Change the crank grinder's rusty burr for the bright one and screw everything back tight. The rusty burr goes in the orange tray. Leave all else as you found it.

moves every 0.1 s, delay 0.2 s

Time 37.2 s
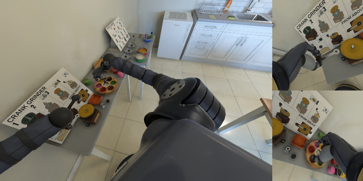C550 R434634383500600500405500532027t515517624i515576626m507543574r490540566l479540559e531601349 L406634298500600500598500480017t515470624i524438626m506438625r490457556l478458551e388573226

L499547497499501500500e507520498
L500547500e509519502
L500545500500501500500e510521502
L500542500e510520501
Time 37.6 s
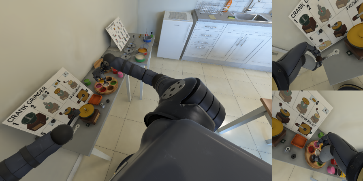C550 R434634383500600500405500532027t515517624i515576626m507543574r490540566l479540559e531601349 L404654291500600499598500478017t515470624i524438626m506438625r490457556l478458551e389583219

L500532499501501500500e509515501
L500521500e506509501
L501514500
L501510500
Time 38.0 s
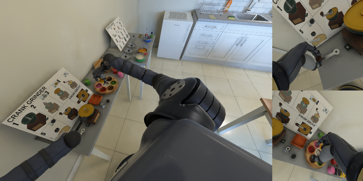C550 R434634383500600500405500532027t515517624i515576626m507543574r490540566l479540559e531601349 L404669290500600499597500477017t515470624i524438626m506438625r490457556l478458551e393589220

hold
hold
hold
Lt502483495i498510497m499508497
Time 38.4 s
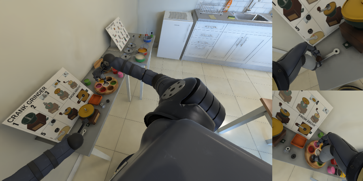C550 R434634383500600500405500532027t515517624i515576626m507543574r490540566l479540559e530601349 L404674291500600500597500477017t515470624i524438626m506438625r490457556l478458551e394591220

Lt501494499i499503499m500503499
L500499500t500501500i500499500m500499500
L500497500t500502500i500498500m500498500
L500492500t500503500i500497500m500497500
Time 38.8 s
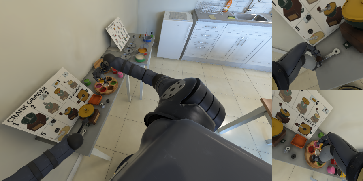C550 R434634383500600500405500532027t515517624i515576626m507543574r490540566l479540559e531601349 L404674291500600500597500477019t515471625i524437626m506437625r490457556l478458551e394591220

L499487500t500503500i500496500m500496500
L500480500t500510500i500487500m500488500r500502504l500500503
L501476500t500515499i500483499m500484500r500501504l500501503
L500480499t500512500r500502507l501502506e494489500
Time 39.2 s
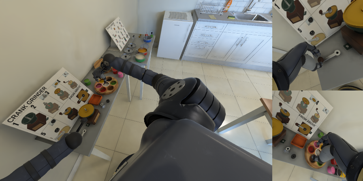C550 R434634383500600500405500532027t515517624i515576626m507543574r490540566l479540559e531601349 L404668291500600500597500477030t515476625i524431626m506431625r490458557l478458551e392589219

L500487499l500501504e495490501
L500493500r500500503l500500503e498495501
Lr500500502l500500502
Lr500500502
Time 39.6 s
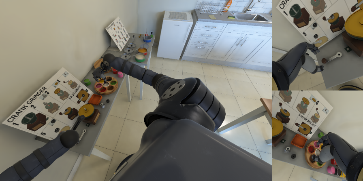C550 R434634383500600500405500532027t515517624i515576626m507543574r490540566l479540559e531601349 L404662291500600500597500477055t515488625i524418625m506418625r490459563l478460557e390585219

Li500501500
Lr500500501l500500501
Lt500503500i499497501m500505498
Lt500510501i496488502m499518489
Lt500518500i494481500m499532472
Lt501520498i494482497m500531461l501501500
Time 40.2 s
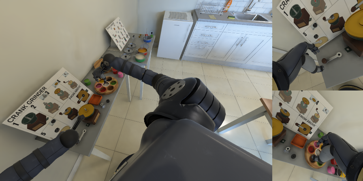C550 R434634383500600500405500532027t515517624i515576626m507543574r490540566l479540559e531601349 L404662291500600500597500477055t515489625i524417625m506419625r490459565l478460559e390585219

Li495489497m502518463l501501501
hold
Lt500503499m500501491
Lm500501497
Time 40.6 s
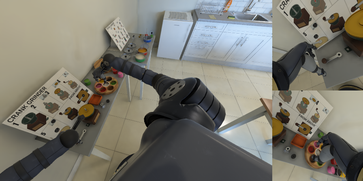C550 R434634383500600500405500532027t515517624i515576626m507543574r490540566l479540559e531601349 L404662291500600500597500477070t515510624i516395624m506456580r490459566l479461560e390585219

L500498500t500492501i500504501
L500490500500501500500t500484501i500511502m500500499
L499480500501502500500t500484498i500511501
L500468500502503500500t500488493i500514496
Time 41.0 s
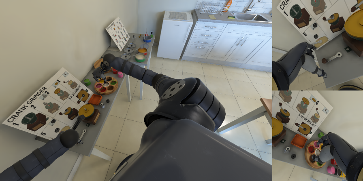C550 R434635383500600500405500532027t515517624i515576626m507543574r490540566l479540559e531601349 L404661291500600500597500476065t515507624i515397625m506457575r490459566l479461560e390584219

L501459502502503499500i500511491e489478495
L503458511502504499500t500497495i500507493e492477503
L505464522503505499500t500497498i500501500e498483511
L509477535503505499500t500499498i499500498e505491522
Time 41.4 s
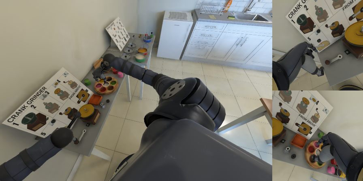C550 R434634383500600500405500532027t515517624i515576626m507543574r490540566l479540559e531601349 L404646292501600503596500472041t516492618i516415619m506456574r490459566l479461560e386576218

L511490544502504499500t499500499e512497531
L511497547502504499500e515500532
L511499547503504499500e518501533
L512500546503504499500e520502532
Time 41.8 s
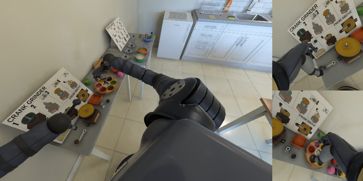C550 R434634383500600500405500532027t515517624i515576626m507543574r490540566l479540559e531601349 L408637306502600506594500466039t515490616i515416617m506456574r490459566l479461560e389574226

L511501544503504499500e521502530
L509506537503503499500
L507512528503503500500
L504516516502503500500
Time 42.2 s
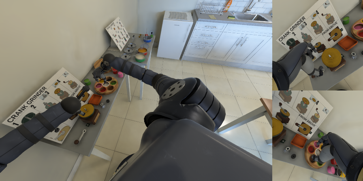C550 R434634383500600500405500532027t515517624i515576626m507543574r490540566l479540559e531601349 L413637326505599509592499460039t515491616i515416616m506456574r490459566l479461560e397574240

L501516505502502500500
L500510500e503511497
hold
hold
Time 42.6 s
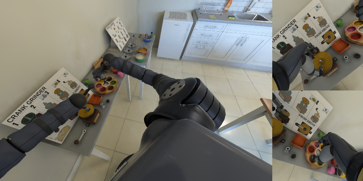C550 R434634383500600500405500532027t515517624i515576626m507543574r490540566l479540559e530601349 L415644334506599512590500457039t515491616i515416616m506456574r490459566l479461560e403579245

L500500500
L500501500t501497496i501504494
L500506500t501495493i501505493
L500511500t501496493i501505493e504512498
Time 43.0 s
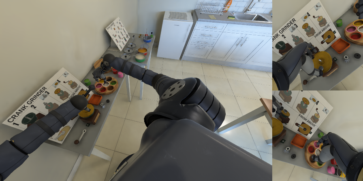C550 R434635383500600500405500532027t515517624i515576626m507543574r490540566l479540559e530601349 L414644335505599512590500457039t515490616i515416616m506456574r490459566l479461560e403580244

L501515500t501496495i501504497e507519496
L500517500t501497497i501504499e509520497
L500515500t501495498i501504499e508517496
L500512499t500495499i500505500e506513497
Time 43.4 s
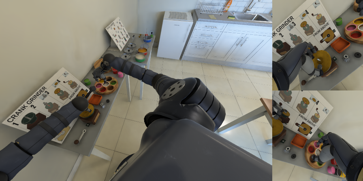C550 R434634383500600500405500532027t515517624i515576626m507543574r490540566l479540559e531601349 L415648335506599512590500457031t516485608i516422608m506456574r490459566l479461560e405584244

L500508499t500495500i500505500
L500505499i500505500
Lt501498500i501505500
Lt501498500i501505500
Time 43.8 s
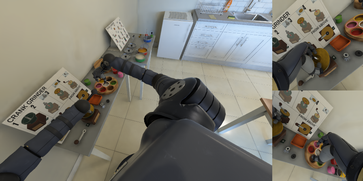C550 R434634383500600500405500532027t515517624i515576626m507543574r490540566l479540559e531601349 L415654335506599512590500457021t516479607i517429608m506456574r490459566l479461560e408590243

L499501500i501505500
Lt501496500i500501500
Lt500496500
Lt500495500
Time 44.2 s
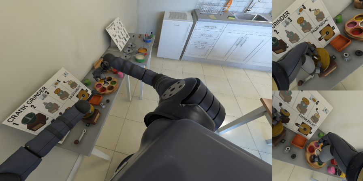C550 R434634383500600500405500532027t515517624i515576626m507543574r490540566l479540559e530601349 L414654335505599512590500457017t517477606i518434608m506456574r490459566l479461560e408590243

L500501500t500499499i500503499
Lt500496498i501507497m500500497r500500498l500500498
Lt500493497i501510496r500500497l500500497
Li502510496m500500497l501500497
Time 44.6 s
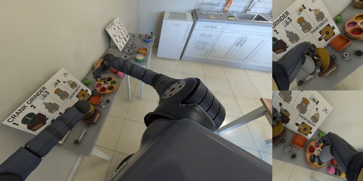C550 R434634383500600500405500532027t515517624i515576626m507543574r490540566l479540559e530601349 L414654335505599512590500457015t517475606i517433608m506456574r490459566l479461560e408590243

Lm500500497r500500497l501499497
L500500500m500500497r500500497
L500495500m500500497l500500498
L500489500m500500497r500500497l500500498
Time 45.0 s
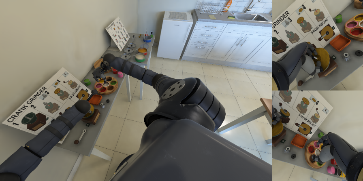C550 R434634383500600500405500532027t515517624i515576626m507543574r490540566l479540559e530601349 L415654335506599512590500457015t517475607i518433608m506456571r490460562l479461556e408590243

L500484500
L500482500m500500497r500499497l500499498
L500478500
L500475497m500500497l500499498
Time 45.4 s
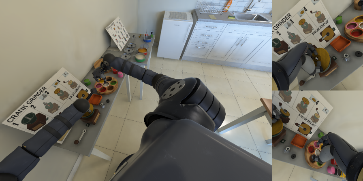C550 R434634383500600500405500532027t515517624i515576626m507543574r490540566l479540559e531601349 L415650334505599512590500457015t517475607i518434608m506456567r491460559l479460554e407589242

L497480485m500499498r499499499e485491489
R499500498 L494487471e479494478
R496499490 L493494462e478499470
R492499480 L492498459t500492496r500499499l500499499e479501466
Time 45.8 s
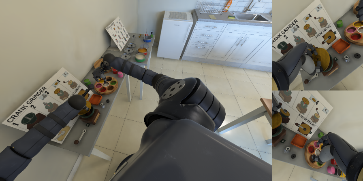C550 R434634383500600500405500532027t515517624i515576626m507543574r490540566l479540559e530601349 L414641332505599512590501457015t517475607i518434608m506456564r490459557l479459552e402585240

R487499467 L492500458e481502464
R484499458 L492500458e483501463
R481499453 L492500458e485499463
R480499450 L492500458e486497463
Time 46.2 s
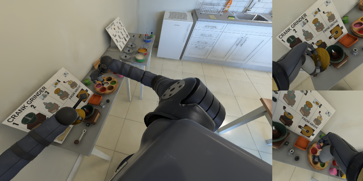C550 R431634374500600500405500532027t515517624i515576626m507543574r490540566l479540559e529603348 L411639314505599513590501457015t517475607i518434608m506455563r490458556l478458551e393585226

R480499449 L493500459
R480499451 L493500462
R481501454 L494500471
R484505459 L497500481
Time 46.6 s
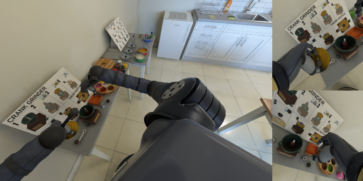C550 R421634350500600500405500532027t515517624i515576626m507543574r490540566l479540559e519610341 L407639294505599513590501457015t517475607i518433608m506455563r490457556l478458551e386584205

R490515473 L499500491
R495525487
R499525496
R500519499 L500499501
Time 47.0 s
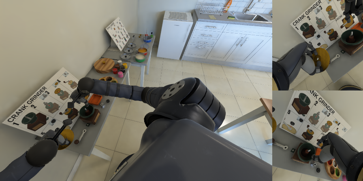C550 R415638335500600500405500532027t515517624i515576626m507543574r490540566l479540559e515615335 L406640287505599513590501457015t517475607i518433608m506455563r490457556l478458551e386584200

R500511500
hold
hold
R501500500
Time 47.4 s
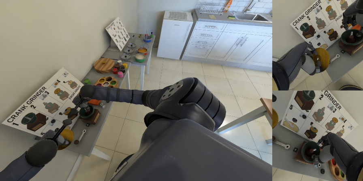C550 R415645334500600500405500532027t515517624i515576626m507543574r490540566l479540559e516616333 L406639287505599512590500457015t517475607i518433608m506455563r490457556l478458551e386584200

hold
hold
R500505500t500505500i500494500
R500511499
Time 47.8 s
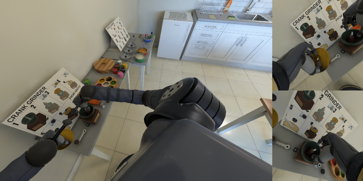C550 R415645334500600500405500532027t515517624i515576626m507543574r490540566l479540559e516616333 L406639287505599512590500457015t517475607i518433608m506455563r490457556l478458551e386584200

R500516499t500505500i500493500
R500517499t500504500i500493500
R500514500t500504500i500493500
R500510500t500504500i500493500
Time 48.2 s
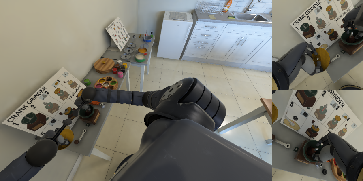C550 R415652334500600500405500532018t515523624i515569626m507543574r490540566l479540559e517617331 L406639287505599512590500457015t517475607i518433608m506455563r490457556l478458551e386584200

R500505499t500505500i500493500
Rt500505500i501493500
Rt500505500i500497499
Rt500502500
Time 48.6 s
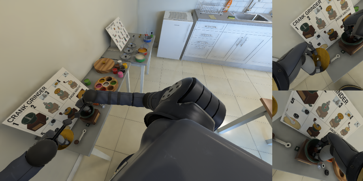C550 R415655334500600500405500532009t515528625i515561626m507543574r490540566l479540559e517618331 L406639287505599512590500457015t517475607i518433608m506455563r490457556l478458551e386584200

Rt501506498i502490497
Rt501511496i503484495m500500497r500500497l500500497
Rt501516495i503480493
R500499500t501514496i502483494m500500497r500500497
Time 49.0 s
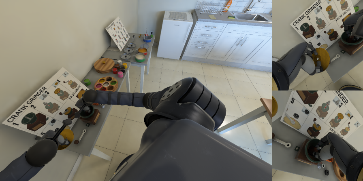C550 R415655334500600500405500532007t515529624i516560626m507543574r490540565l479540559e517618331 L406639287505599512590500457015t517475607i518433608m506455563r490457556l478458551e386584200

R501493500t502515496i503482494m500500497r500500497l501500498
R501486500t502513496i503485495m500500497l501501498
R501478500t502515496i503483494m500500497r500500497l501501498
R501471499t501513497i502485495m500500497r500500497l500500498
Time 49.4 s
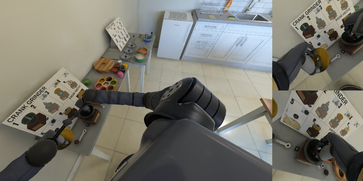C550 R415652334500600500405500532007t515530624i516559626m507543569r490540561l479540555e517617331 L406639287506599512590500457015t517475607i518433608m506455563r490457556l478458551e386584200

R501467499t502511497i502486495m500500497l500500498
R501467502t501506498i501491497m500500497r500501498l500500498
R500471513t501507498
R498476526t501508498i501492498m500501498l500501499
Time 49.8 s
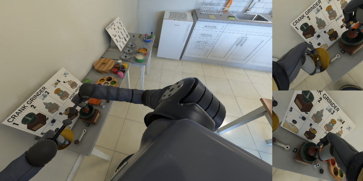C550 R415639334500600500405500532007t515529624i516559626m507544565r491540558l479540553e514615335 L406639287505599512590500457015t517475607i518433608m506455563r490457556l478458551e386584200

R497486539t502511497i502491497r499502499
R497496548t502512497i502489497l500501499
R498500552t502514497i502487496
R498502551t502515496i502486495m500500499r500501499
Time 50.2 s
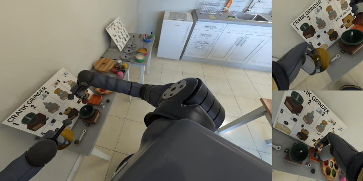C550 R414632347500600500405500532008t515528624i516559626m507545564r490542557l479541552e513610339 L406639287505599512590500457015t517475607i518433608m506455563r490457556l478458551e386584200

R498512546t502516496i502484494
R498525538t502516495i502483493
R499537523
R499544509i503484494
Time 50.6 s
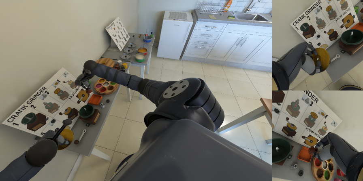C550 R413636369501600500405501532007t515529624i516558626m507545563r490543556l478542551e512605344 L406639287505599512590501457015t517475607i518433608m506455563r490457556l478458551e386584200

R500547501
R500543498
R501533498
R501522499
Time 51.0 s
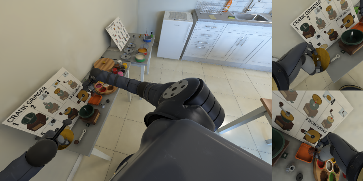C550 R412655373501600500405501532007t515529624i516558626m507545563r490543556l478542551e510608341 L406639287505599512590500457015t517475607i518433608m506455563r490457556l478458551e386584200

R500510499
hold
hold
hold
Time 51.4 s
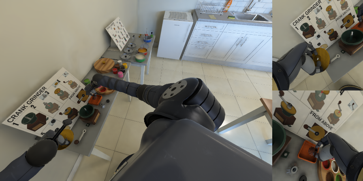C550 R412664373500600500405500532007t515529624i516558626m507545563r490543556l478542551e510610338 L406639287505599512590500457015t517475607i518433608m506455563r490457556l478458551e386584200

R501505497
R501512494
R500516494
R500516497
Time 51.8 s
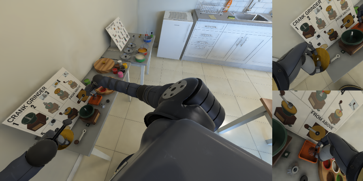C550 R413666372500600500405500532007t515529624i516558626m507545563r490543556l478542551e510611337 L406639287505599512590500457015t517475607i518433608m506455563r490457556l478458551e386584200

R500512499
R500508500
R500504500
hold
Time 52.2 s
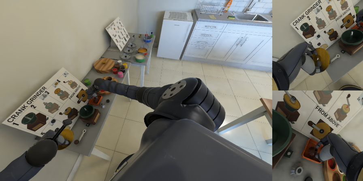C550 R413672371500600500405500532007t515529624i516558626m507545563r490543556l478542551e509612336 L406639287505599512590500457015t517475607i518433608m506455563r490457556l478458551e386584200

hold
R500500500t503517495
Rt502513497i501488496
Rt501504499i501496499
R500499500t500499500i500501500
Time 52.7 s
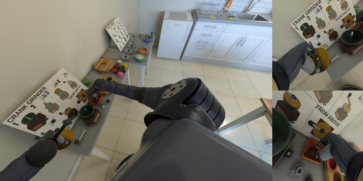C550 R412672371500600500405500532007t515529624i516558626m507545563r490543556l478542551e509612336 L406639287505599512590500457015t517475607i518433608m506455563r490457556l478458551e386584200

Rt500498500i500502500
R500497500t500497500i500503500
R500491500t500496500i500504500
R501485500t500489500i499514500m500501503r500499502l500499501
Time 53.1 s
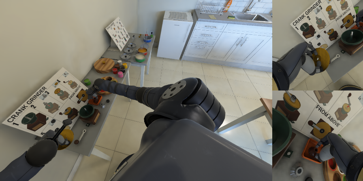C550 R412672371500600500405500532011t515526624i516561626m507545563r490543556l478542551e509612336 L406639287505599512590500457015t517475607i518433608m506455563r490457556l478458551e386584200

R505480497t500491500i499514499m500499504r500498506l500498505
R510480493t500495500m500498508r500499504l500499504
R519490486m499499508r500499503l500499503
R527502480r500500502l500500502
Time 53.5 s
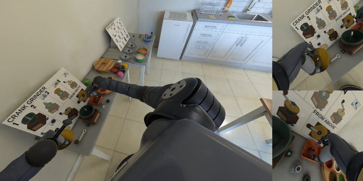C550 R414665370500600500405500532027t515517624i515574626m507544566r490541560l478540554e511612337 L406639287505599512590500457015t517475607i518433608m506455563r490457556l478458551e386584200

R529508478m500501503e535506497
R527507480m500500502r500500502l501500502
R520506484499500500500r500500502 Lt501492496i501509497
R512504490r500500502l500500502
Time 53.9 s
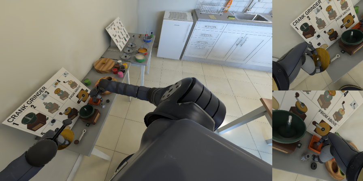C550 R425665362500600501405500532028t515517624i515576625m506544573r490541562l478540557e524614336 L406639287505599512590500457015t517475607i518433608m506455563r490457556l478458551e385584200

R506502496r500500502l500500502
R502501499
Rr500499501
hold
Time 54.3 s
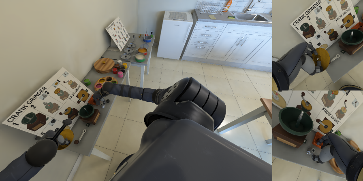C550 R430667358500600500405500532027t515517624i515576625m506543574r490541565l478540559e531615335 L406639287505599512590500457015t518474607i517433609m506455563r490457556l478458551e386584200

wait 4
R500503500t500505500i500496500
R500507500
R501511499t500505500i500496500
R501513499t500505500i500496500
